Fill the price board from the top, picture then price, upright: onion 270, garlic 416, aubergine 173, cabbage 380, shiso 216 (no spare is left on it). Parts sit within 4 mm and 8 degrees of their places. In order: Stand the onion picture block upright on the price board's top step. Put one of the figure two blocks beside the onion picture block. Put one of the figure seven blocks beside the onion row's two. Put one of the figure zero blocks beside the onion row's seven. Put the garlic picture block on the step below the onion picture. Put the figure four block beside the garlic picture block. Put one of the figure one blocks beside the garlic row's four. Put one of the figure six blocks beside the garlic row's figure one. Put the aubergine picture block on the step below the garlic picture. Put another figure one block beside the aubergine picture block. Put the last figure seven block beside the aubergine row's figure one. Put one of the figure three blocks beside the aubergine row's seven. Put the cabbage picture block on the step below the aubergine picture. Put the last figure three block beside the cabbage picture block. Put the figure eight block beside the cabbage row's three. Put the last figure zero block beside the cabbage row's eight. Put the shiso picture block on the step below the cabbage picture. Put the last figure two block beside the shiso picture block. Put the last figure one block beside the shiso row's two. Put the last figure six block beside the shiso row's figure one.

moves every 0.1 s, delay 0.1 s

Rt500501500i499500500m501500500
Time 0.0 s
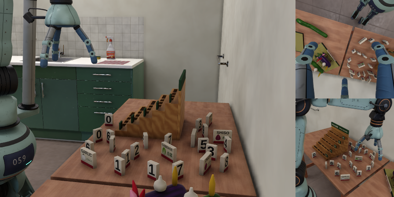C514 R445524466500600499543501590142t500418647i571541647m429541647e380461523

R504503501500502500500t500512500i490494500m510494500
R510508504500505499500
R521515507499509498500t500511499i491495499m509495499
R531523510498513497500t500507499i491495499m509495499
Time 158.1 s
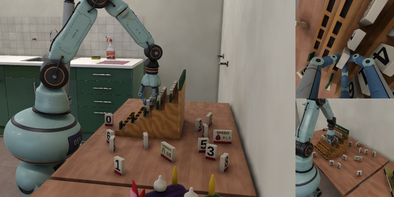C514 R508594612495600505598506479018t500479647i512508646m487508645e451473587

Rt500499500i499500500m501500500
Rt500498500i502501500m498501500
Rt500497500i504502500m496501499
R499499500t500490500i512506500m489505500
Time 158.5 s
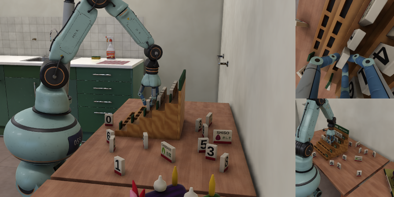C514 R508594612495600505598506479022t500476647i513509646m486509646e451472587

R499497500i513506500m488506500
R500491500t500495499m491505501
R500484499
R498478494500498500500m498501501
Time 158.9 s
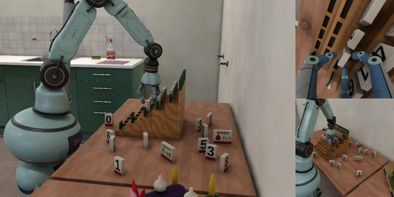C514 R508590612495600505598506479044t500469646i525515646m475515646e449471587

R496475487500495500500
R495474473500490499500
R496476460500485498500
R502481453501482498500
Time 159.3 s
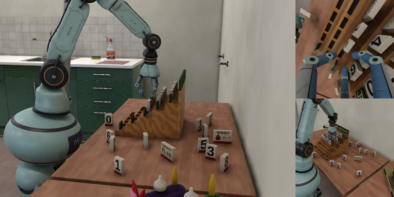C514 R506579601497600505600504493045t500469646i526515646m474515647e440466581

R510487451500481499500
R516494450499482499500
R520500450499482499500
R523505451500482498500
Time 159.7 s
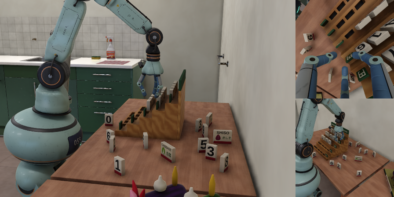C514 R512576579497600505598502520045t500469646i526515646m474515647e440467576

R525509454499483498500
R528513457499483498500
R532515460499483499500
R535517463498484499500
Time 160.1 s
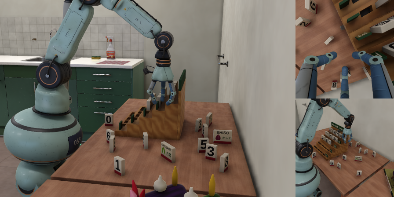C514 R523580560498600504590500545045t500469646i526515646m474515647e452473570

R536519466498485498500
R538521468499485498500
R539521470499485499500
R540522471498485499500
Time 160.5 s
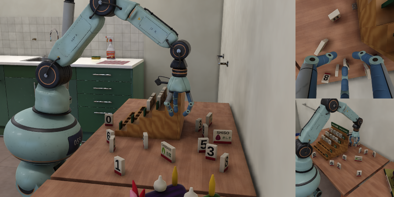C514 R539589545498600503577500564045t500469646i526515646m474515647e467485563

R540522471498486498500
R540522472499486498500
R540521472499486499500
R537520475499487499500
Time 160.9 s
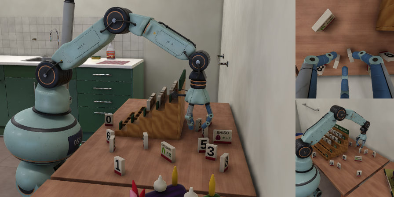C514 R556597532498600501562500579045t500469646i526515646m474515647e480503556

R533518479499489499500
R524513485499492499500
R516509490499494499500
R508505495
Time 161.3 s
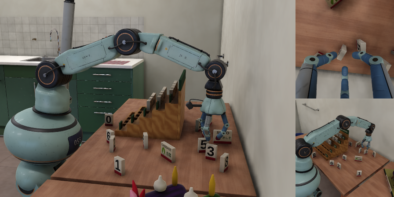C514 R567603525499600500551501586045t500469646i526515646m474515647e487520552

hold
hold
hold
hold
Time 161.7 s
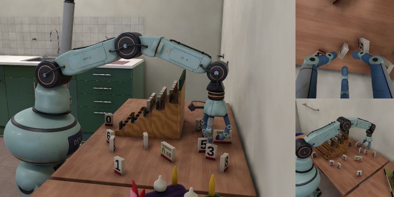C514 R567604525499600500550501587045t500469646i526515646m474515647e488521552

R500507500500500499500
R500514500
R500519500
R500521501500501500500
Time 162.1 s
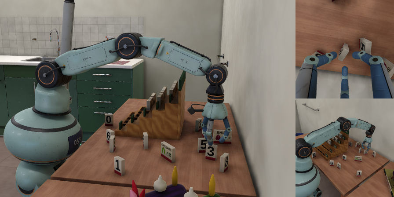C514 R567609524500600500550500587045t500469646i526515646m474515647e488523552

R500518501
R500513500
R500507500
hold
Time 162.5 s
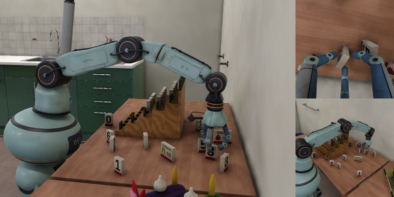C514 R567615525500600500551500586045t500469646i526515646m474515647e489525551

hold
hold
Rt500509501i491495501m509495500
Rt500510501i493496502m508495501
Rt500508500i492495501m508495500
